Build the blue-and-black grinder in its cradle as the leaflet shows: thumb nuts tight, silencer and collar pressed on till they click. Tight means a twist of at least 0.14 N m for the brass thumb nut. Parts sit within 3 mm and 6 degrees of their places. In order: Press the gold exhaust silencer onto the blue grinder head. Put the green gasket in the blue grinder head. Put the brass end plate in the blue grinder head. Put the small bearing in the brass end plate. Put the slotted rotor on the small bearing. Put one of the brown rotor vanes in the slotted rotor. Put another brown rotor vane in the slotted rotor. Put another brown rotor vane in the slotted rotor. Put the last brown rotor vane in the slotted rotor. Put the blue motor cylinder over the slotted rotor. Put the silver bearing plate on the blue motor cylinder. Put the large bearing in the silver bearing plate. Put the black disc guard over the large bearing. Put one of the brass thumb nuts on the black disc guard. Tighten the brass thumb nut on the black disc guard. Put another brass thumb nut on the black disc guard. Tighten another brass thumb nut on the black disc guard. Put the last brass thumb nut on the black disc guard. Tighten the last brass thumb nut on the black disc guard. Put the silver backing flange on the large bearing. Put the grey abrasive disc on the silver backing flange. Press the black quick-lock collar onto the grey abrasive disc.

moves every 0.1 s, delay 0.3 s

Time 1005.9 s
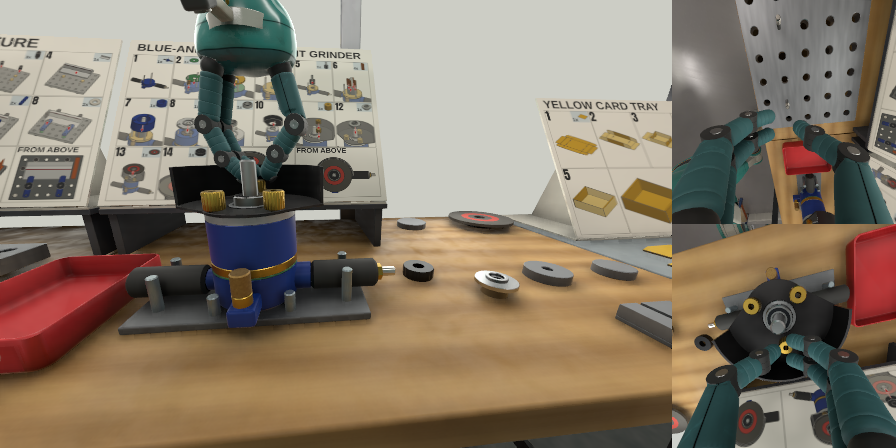C516 R476499314499600501401499512005t500488645i512511647m488510645e550440303 L376486281500600500507500600019t500519645i512482646m488482647e360442210 E494516

R500500501500451500500m500494497
R500504500500469500500
R500508500500492500500
R500506500500520500500
R501503499500542500500m500498500e500495499
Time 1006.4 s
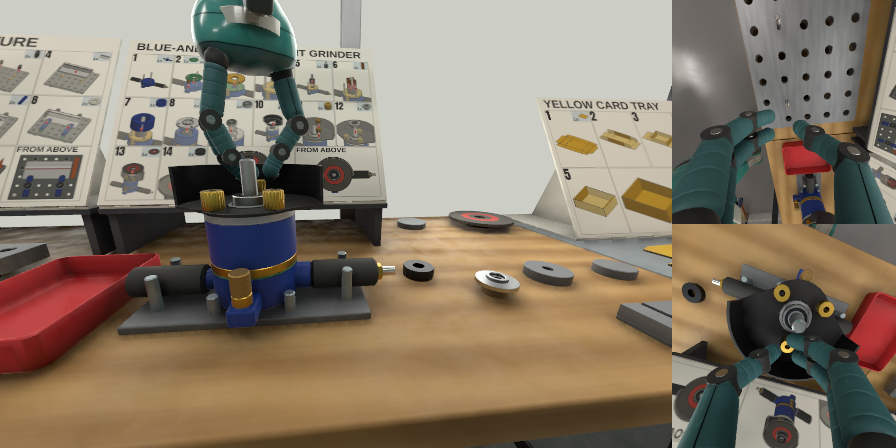C516 R477499314500600500415500447008t500488645i512511647m488515648e550443304 L376486281500600500507500600019t500519645i512482646m488482647e360442210 E494516

R501503498500552500500
R500502498500551499500e499492498
R501498499499532499500i500501500m500497499
R501495500500508500500
R501495501500481500500i500501500
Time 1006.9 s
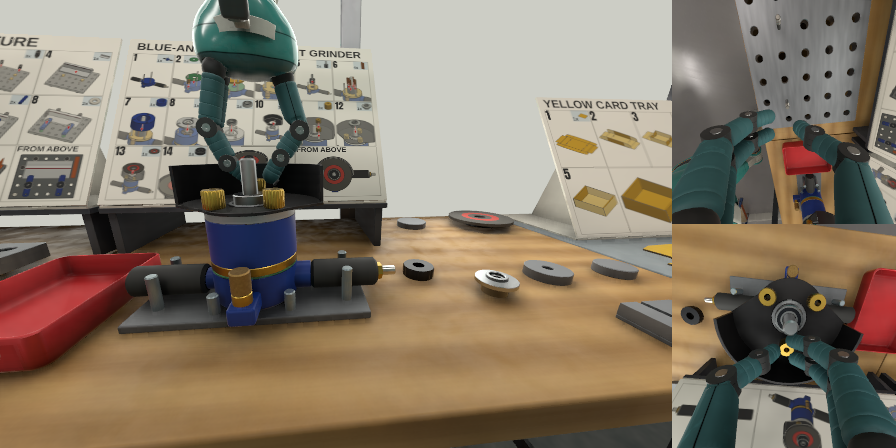C516 R477501314499600501401500486007t500487645i512510646m488513647e551443304 L376486281500600500507500600019t500519645i512482646m488482647e360442210 E494516

R500497501500459500500m500497499e500504501
R500500502500449500500
R500501502500451500500
R500505501499469500500e501504501
R500508499499492500500e499503501
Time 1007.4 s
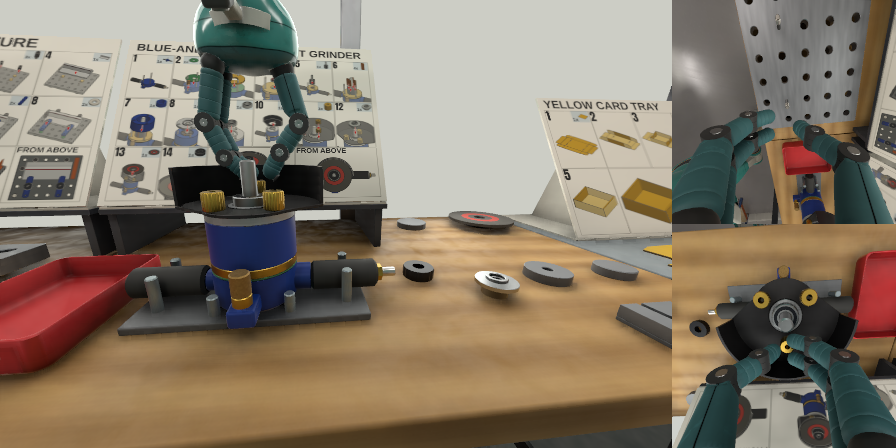C516 R477499314500600500402500482007t500488645i512511646m488511647e550442304 L376486281500600500507500600019t500519645i512482646m488482647e360442210 E494516

R501508499500520499500m500501501e501501500
R502507499500543499500m500503502e501496499
R503506499500552499500m500505503
R502506499499551499500t500504499i500497499m500502502
R502502499499533499500t500506498i500495498m500500501
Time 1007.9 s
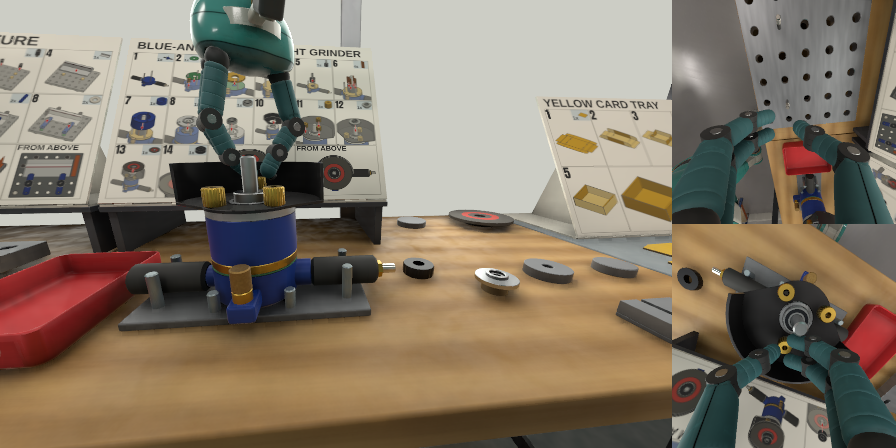C516 R476500314499600500414499450005t500488645i512511646m488507644e550444305 L376486281500600500507500600019t500519645i512482646m488482647e360442210 E494516

R502499499499509499500
R502498500500481499500
R501499501500459500500t500496502i500503501m500503502e499503501
R500500502500449500500t500495502
R499501502500451500500
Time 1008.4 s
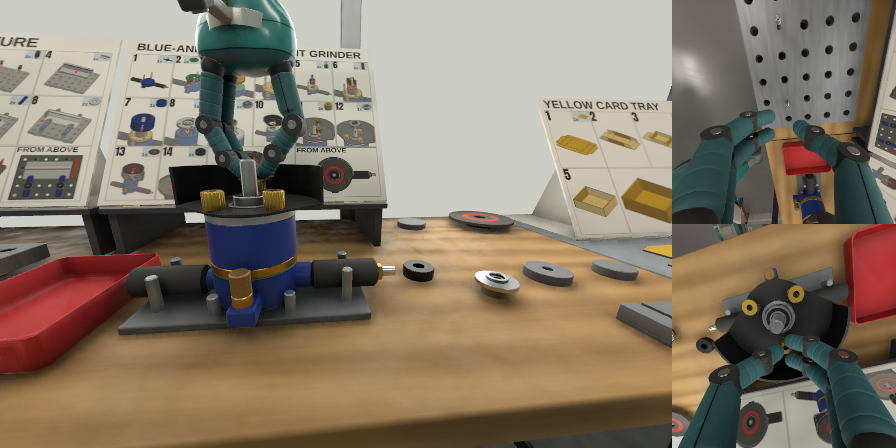C516 R477500314499600500401499512000t500492644i512509645m488508645e551441304 L376486281500600500507500600019t500519645i512482646m488482647e360442210 E494516

R499504501500469500500
R500508500500492500500
R501508499500520500500e500499500
R501507499499543499500m500505502e499495499
R502507499499553499500m500506503e500493498
